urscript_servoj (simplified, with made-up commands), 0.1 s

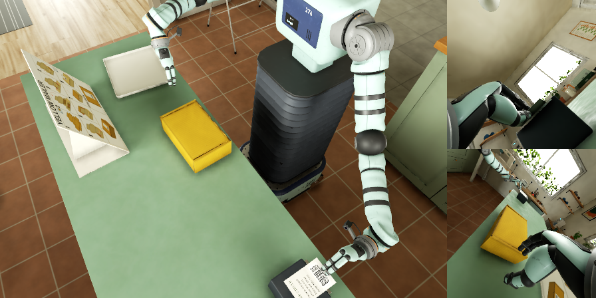R joints 48 52 -34 92 115 -80 -16, 515 -178 971, 2 8 -100, 30 95 9, 48, tips 13 9 105, 18 70 106, 3 69 106. L joints 14 34 48 48 143 -67 -90, 471 640 907, 90 0 -44, -44 0 -90, 0, tips 13 -34 104, 18 -42 106, 3 -44 104. Torso joints 286. Base. Camera 802 668 1775, -29 -48 -83, -85 53 -1
right: servoj([0.8436, 0.9110, -0.5919, 1.6060, 2.0001, -1.4010, -0.2764])
right: rq_move(103)
right: set_thumb([0.013, 0.009, 0.105])
right: set_index([0.018, 0.070, 0.106])
right: set_middle([0.003, 0.069, 0.106])
left: servoj([0.2459, 0.6016, 0.8342, 0.8386, 2.4982, -1.1617, -1.5785])
left: rq_move(255)
left: set_thumb([0.013, -0.034, 0.104])
left: set_index([0.018, -0.042, 0.106])
left: set_middle([0.003, -0.044, 0.104])
set_torso([0.286])
set_base([0.000, 0.000, 0.0000])

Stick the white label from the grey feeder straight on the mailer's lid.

right: servoj([0.8432, 0.9137, -0.5910, 1.6109, 2.0003, -1.4007, -0.2737])
right: rq_move(102)
left: servoj([0.2617, 0.5725, 0.9090, 0.8705, 2.4932, -1.2143, -1.5560])
left: set_thumb([0.014, -0.046, 0.100])
left: set_index([0.017, -0.033, 0.102])
left: set_middle([0.004, -0.042, 0.104])
set_base([0.000, 0.000, 0.0003])
